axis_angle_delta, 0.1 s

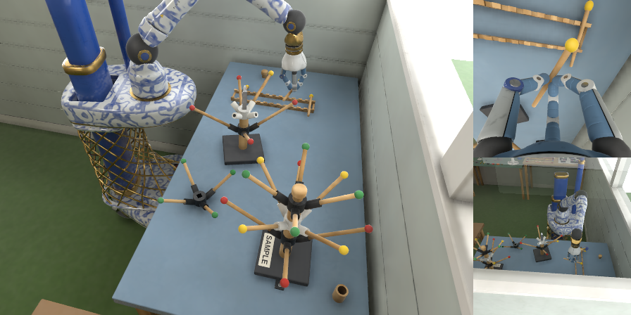R 617 2 128, 13 0 -99, 85 -51 11, 3, tips 0 -14 146, 6 5 144, -4 5 144. Base. Camera 469 -1070 819, -4 70 -71, 100 7 1

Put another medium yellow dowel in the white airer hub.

position: -0.4 -4.8 4.1; rotation: 0.15 -0.30 -0.94 15.9; gripper: 0.0; thumb: 0.0 1.5 -0.9; index: -1.5 -1.0 -1.1; middle: 1.5 -1.1 -1.2
base: 0.0 0.0 0.0
